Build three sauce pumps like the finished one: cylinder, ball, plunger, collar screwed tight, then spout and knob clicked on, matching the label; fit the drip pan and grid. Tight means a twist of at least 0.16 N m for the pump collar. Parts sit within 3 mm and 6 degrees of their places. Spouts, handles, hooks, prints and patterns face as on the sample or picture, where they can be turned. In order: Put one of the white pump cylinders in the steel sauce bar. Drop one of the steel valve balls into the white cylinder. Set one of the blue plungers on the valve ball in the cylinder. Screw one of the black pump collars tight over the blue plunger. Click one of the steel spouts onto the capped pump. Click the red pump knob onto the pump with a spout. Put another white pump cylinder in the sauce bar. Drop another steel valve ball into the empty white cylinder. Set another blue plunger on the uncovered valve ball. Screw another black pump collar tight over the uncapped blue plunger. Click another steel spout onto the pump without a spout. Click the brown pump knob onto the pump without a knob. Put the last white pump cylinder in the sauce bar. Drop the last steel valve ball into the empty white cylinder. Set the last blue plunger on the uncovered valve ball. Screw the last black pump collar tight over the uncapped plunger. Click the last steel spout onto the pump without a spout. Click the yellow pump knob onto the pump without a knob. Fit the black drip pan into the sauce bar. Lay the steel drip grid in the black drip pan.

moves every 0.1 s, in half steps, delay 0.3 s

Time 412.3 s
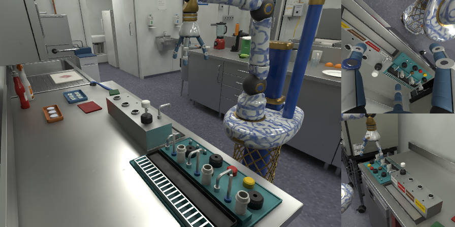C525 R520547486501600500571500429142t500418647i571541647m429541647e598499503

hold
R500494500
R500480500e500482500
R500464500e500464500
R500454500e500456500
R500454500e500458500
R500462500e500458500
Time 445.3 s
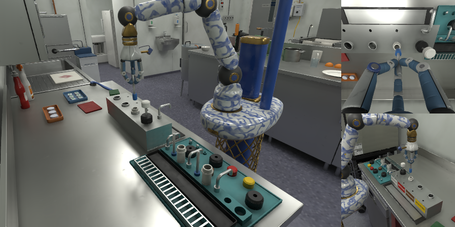C525 R459572475501600500508500400004t500491646i510506646m491505647e536495499

hold
hold
R500498500
hold
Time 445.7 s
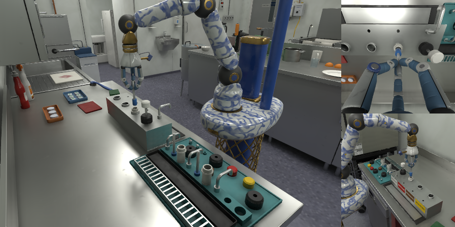C525 R459575475500600500508500400004t500491646i510506646m491505647e536495499

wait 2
R499514497
R497528497
R498540499
R499548502
R501556503
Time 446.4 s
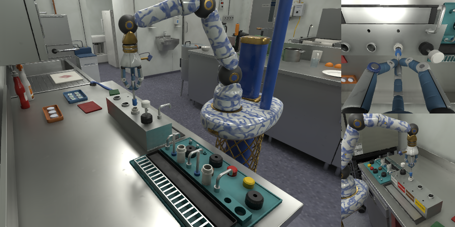C525 R459577475500600500508500400004t500491646i510506646m491505647e535495499

R499562502
R500554500
R502538501
R502520501
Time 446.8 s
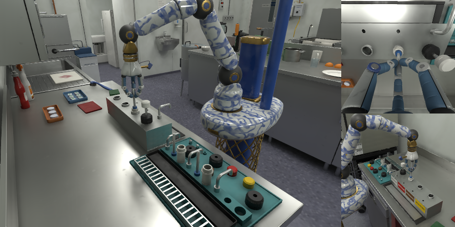C525 R459587475500600500508500400004t500492646i510506646m491505647e532497499

hold
hold
Rt500504498i493496496m508497496
Rt500501500i499500500m501500500
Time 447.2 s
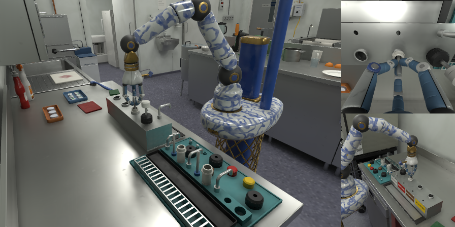C525 R459593475500600500508500400004t500492646i510506646m491505647e531498498

Rt500499500i501500500m499500500
Rt500498500i501501500m499501500
Rt500497500i501501500m498501500
Rt500497500i502502500m498502500
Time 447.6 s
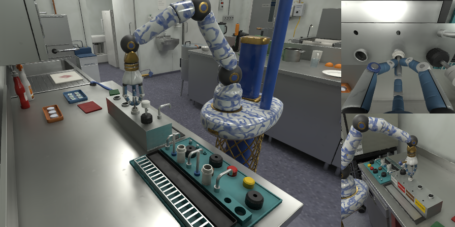C525 R459594475500600500508500400006t500491647i511506647m490506647e530498498

Rt500492500i506504500m494504500
hold
Ri503501500
Rm498501500
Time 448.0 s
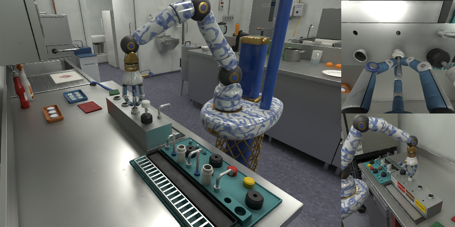C525 R459594475500600500508500400011t500488647i513508647m488507647e530498498

hold
hold
R500480500
R500456500t500497500i502501500m498501500
R500440500t500492500i507504500m493504500
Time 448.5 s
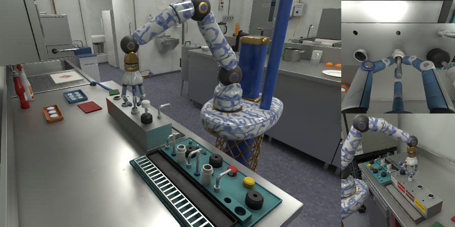C525 R459594475500600500508500400022t500481646i517509647m483510647e530498498

R504434495t500486500i511507500m489507500
R520436478500494500500t500483500i515509500m485508500
R538440459500490500500t500488500i511507500
R556460440500488500500
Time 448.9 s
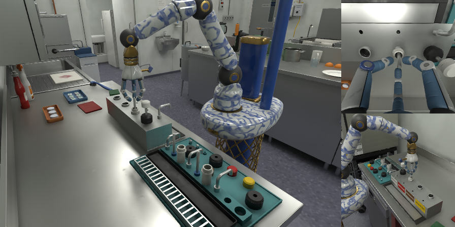C525 R459584475500600500508500400030t500477647i520511647m480512647e534496499

R565486427501486498500
R569504422501482498500
R572514421500482500500
R571520423500480500500
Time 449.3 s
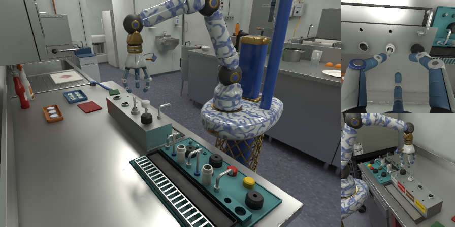C525 R468574465499600500515500401058t500463647i532519647m467518647e543492497

R569524424501480498500
R567526423499478497500
R568526426498478499500
R568526426498478499500
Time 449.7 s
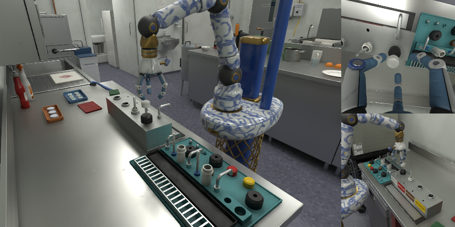C525 R484577448499600500529501404059t500462647i533519647m467519647e548491494

R569526424500476500500
R569526424500476500500
R568524426498476499500
R569524424498476499500
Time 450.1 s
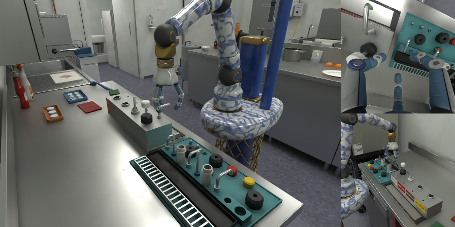C525 R499583432500600500544500410059t500462647i533519647m467519647e549491489

R567526423498476499500
R569526424498474499500
R569524424498476499500
R569524424500478500500
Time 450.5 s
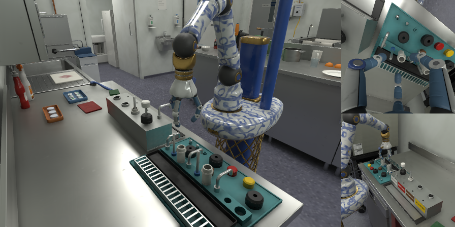C525 R514588415499600500560501420059t500462647i533519647m467519647e548493482

R567524423500478500500
R567526423498478499500
R569526424498478499500
R569524424498480499500
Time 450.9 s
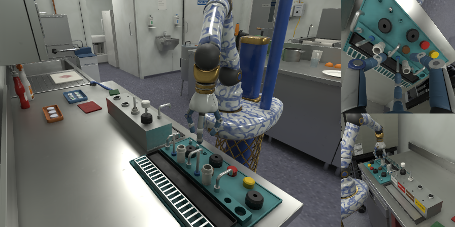C525 R529594399499600501573501432059t500462647i533519647m467519647e546498470

R569524424498482499500
R569528424498482499500
R566534425498484499500
R559544433498486499500
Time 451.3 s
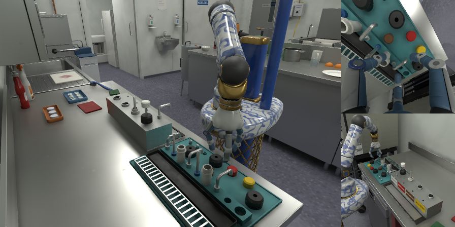C525 R544600383500600501583501444059t500462647i533519647m467519647e547507457

R550554444498488499500
R531554465498492499500
R512544485
R501524498
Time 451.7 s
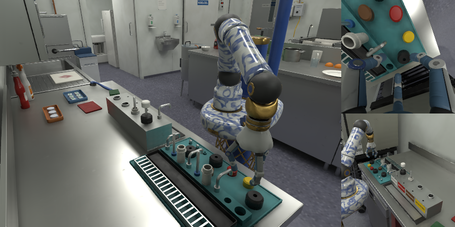C525 R559609368500600501589501454059t500462647i533519647m467519647e551518443

R499508502
hold
hold
hold
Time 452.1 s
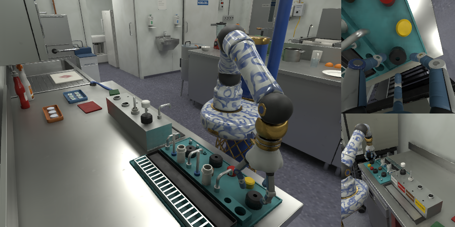C525 R561616364500600500590500456059t500462647i533519647m467519647e551522440

R499518502
R499536502i499499500m501500500
R499538502t500505499i493496498m507496498
R499530502t500502500i499499500m502499500
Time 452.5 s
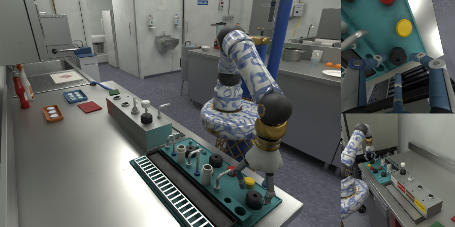C525 R561618365500600500590500456059t500462647i533519647m467519647e551522440

R499516502t500506499i492495498m508495498
Rt500499501i502501501m498501501
R500500500
Rt500503501i501501501m499501501
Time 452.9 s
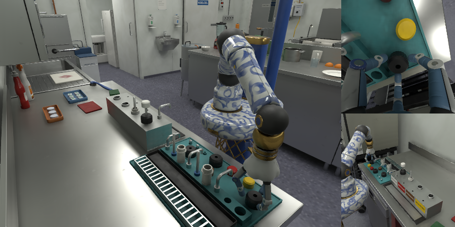C525 R561625365500600500590500456052t500465646i529517646m471517646e551525438

Rt500505500
Rt500506500i499500500
Rt500506500
Rt500504498i495497498m506497498
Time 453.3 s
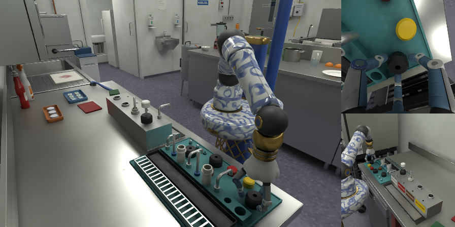C525 R561625365500600500590500456051t500468647i529517647m470517647e551525438

Rt500510496i486492495m514492495
Rt500514494i479488491m521488491
Rt500515494i478488491m521488491
hold
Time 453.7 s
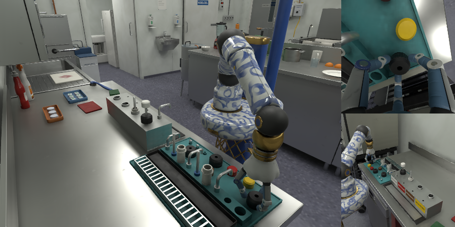C525 R561625365500600500590500456045t500472646i528516646m472516646e551525438

hold
R499474502500498500500m521489491
R496448505
R488422515500498500500
R476408527500496500500
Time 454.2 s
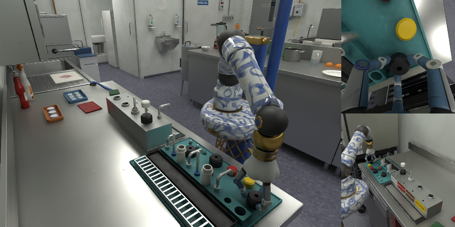C525 R561623365500600500590500457043t500473646i527515646m472515646e551524439

R462410541500494500500
R453418553500494500500
R445430562502494501500
R440440571502494501500
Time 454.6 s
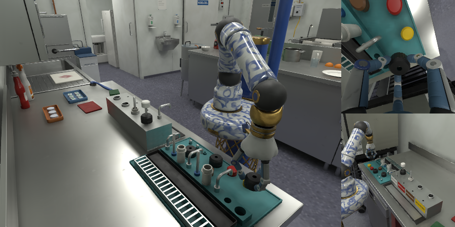C525 R556605370500600499591500459043t500473646i527515646m472515646e549513448

R435450573502494501500
R432456574502492501500
R431462576502492501500
R430466580502492501500
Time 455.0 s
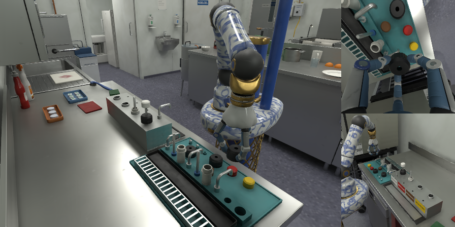C525 R543591384500600499593500463043t500473646i527515646m472515646e546502463

R427472581503492499500
R428476579503492499500
R428478579502492501500
R428478579502492501500
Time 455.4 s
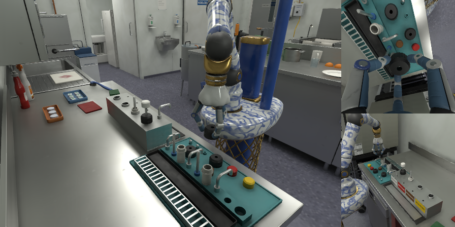C525 R528583401500600499595500469043t500473646i527515646m472515646e547495478

R427480581502492501500
R428484579502492501500
R430484580502492501500
R427482581502492501500
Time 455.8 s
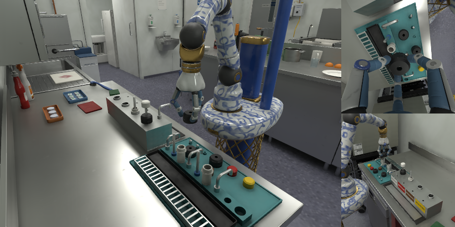C525 R512579418500600499597500475043t500473646i527515646m472515646e549491488

R425482580502492501500
R428484579502492501500
R427484581502492501500
R427482581502492501500e480504524
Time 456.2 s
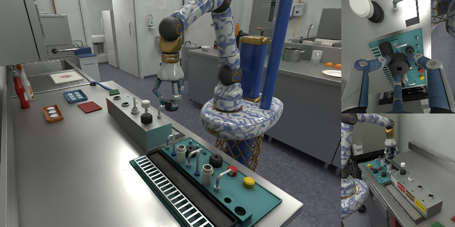C525 R496575435500600499598500481043t500473646i527515646m472515646e549490494

R428482579500494500500
R428484579500494500500
R428486579502494501500
R428490579502494501500
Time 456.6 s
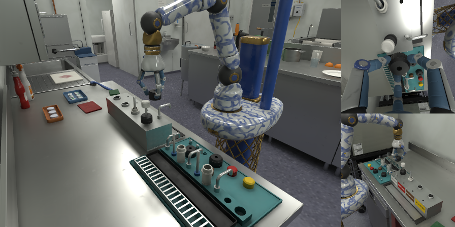C525 R479571453500600499599499487043t500473646i527515646m472515646e545491499

R432504574
R440522565499496502500
R463534539
R484538518
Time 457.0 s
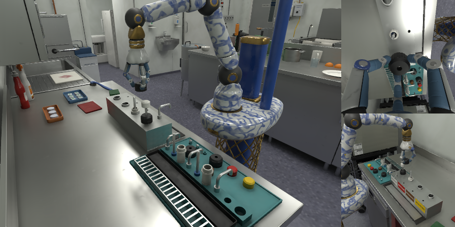C525 R464570469501600500600499491043t500473646i527515646m472515646e538494503

R497524503502500501500
hold
R501500498
hold
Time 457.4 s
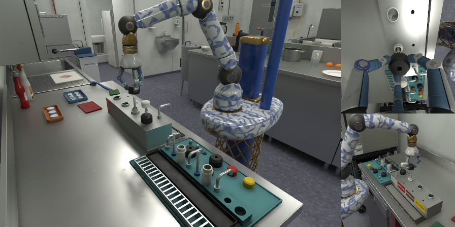C525 R459577475500600500600500493043t500473646i527515646m472515646e533496505

hold
hold
R497512501t500514495i479490491m522490491
R495526502
R497538503
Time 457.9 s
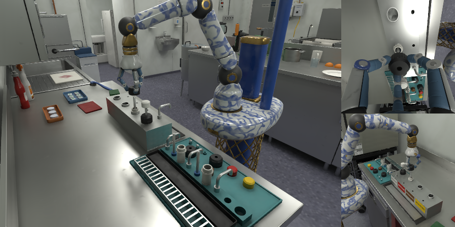C525 R459577475500600500600500492043t500473646i527515646m472515646e533496504

R500546500
R500554500
R500558500
R500550500
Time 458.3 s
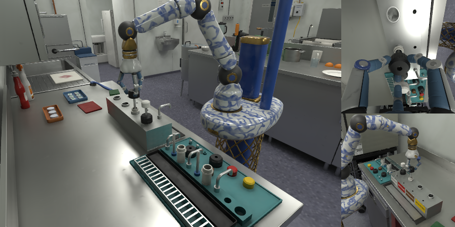C525 R458584475500600500600500492043t500474646i527515646m472515646e531497504

R500536500
R500528500
R500522500
R502512501
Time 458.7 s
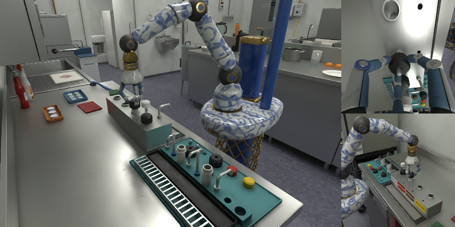C525 R458595475500600500600500493043t500474646i527515646m472515646e527499504

hold
hold
R500500500500524500500
R500500500500550500500
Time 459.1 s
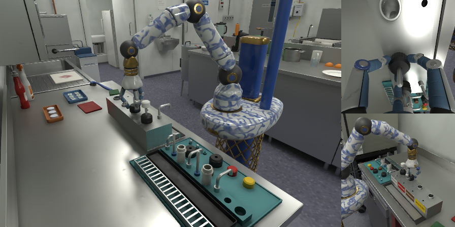C525 R458599475500600500600500492043t500473646i527515646m473515646e526500504

R501500498500576500500
R501500498500594500500i478492491m520489491
R501500498500602500500
R501500498499604502500
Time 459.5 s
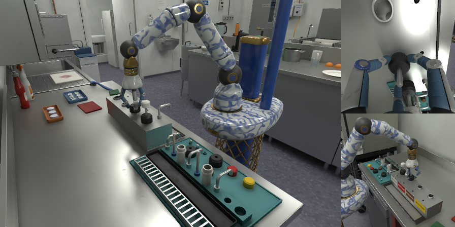C525 R458599475500600500595500468043t500473646i527514646m473515646e527500503

R499500497499604502500
R499502497498604499500
R498502495498604499500i477493491
R498500495500606500500
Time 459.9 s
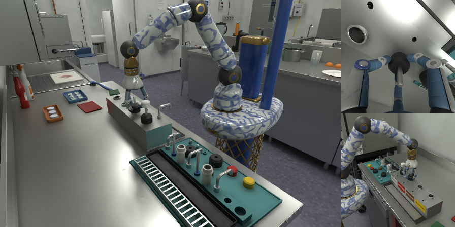C525 R458599476500600500546500411043t500473646i528514646m473515646e528499499

R495500496500604500500i476494491m519488492
R495502496500604500500
R495502496499604502500
R494502498499604502500
